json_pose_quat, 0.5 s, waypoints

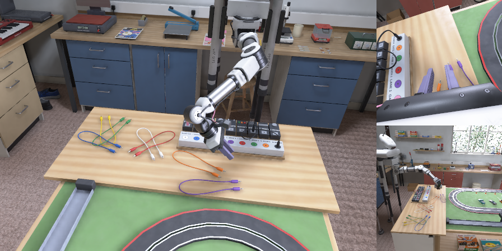R 869 -10 124, -2 66 -75, 100 2 -2, 28. Base. Camera 1771 -43 890, -80 -12 -58, -17 99 2
{"arm": {"position": [0.869, -0.010, 0.124], "rotation": [0.259, -0.657, -0.665, -0.244], "gripper": 0.028}, "base": [0.000, 0.000, 0.000]}

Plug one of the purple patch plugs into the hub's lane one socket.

{"arm": {"position": [0.905, -0.013, 0.054], "rotation": [0.275, -0.649, -0.656, -0.272]}}
